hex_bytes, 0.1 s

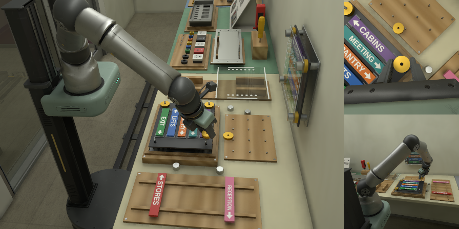R 63 690 843, 33 90 29, 67 0 -74, 35. Base. Camera 786, -4 59 81, 100 7 0

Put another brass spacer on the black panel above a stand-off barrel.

7D980180B800800800C68800800800
